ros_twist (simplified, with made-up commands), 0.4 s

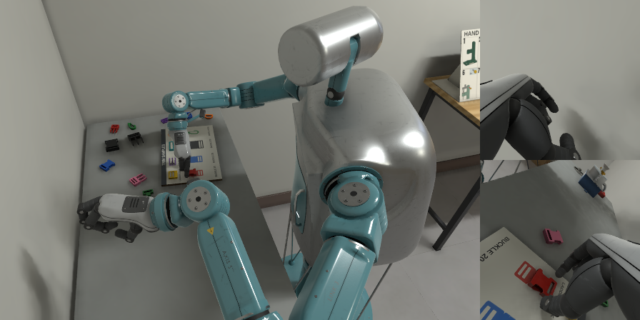R 484 -191 33, 0 0 -100, -14 99 0, 21, tips 15 22 125, 15 72 125, 7 44 67. L 569 261 303, 57 0 -82, -82 0 -57, 23, tips 17 -20 106, 17 -73 107, 7 -43 74. Base. Camera 328 660 852, -2 -74 -67, -100 0 2

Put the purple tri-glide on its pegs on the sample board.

right_twist: {linear: {x: 0.010, y: -0.027, z: 0.042}, angular: {x: 0.00, y: -0.01, z: -0.28}}
right_gripper: {position: 0.022}
right_thumb: {thumb_x: 0.000, thumb_y: 0.000, thumb_z: 0.000}
right_index: {index_x: 0.000, index_y: -0.002, index_z: 0.000}
right_middle: {middle_x: 0.000, middle_y: -0.004, middle_z: 0.011}
left_twist: {linear: {x: 0.000, y: 0.000, z: 0.000}, angular: {x: 0.00, y: 0.00, z: 0.00}}
left_gripper: {position: 0.023}
left_thumb: {thumb_x: 0.000, thumb_y: 0.000, thumb_z: 0.000}
left_index: {index_x: 0.000, index_y: 0.000, index_z: 0.000}
left_middle: {middle_x: 0.000, middle_y: 0.000, middle_z: 0.000}
cmd_vel: {linear: {x: 0.000, y: 0.000}, angular: {z: 0.000}}
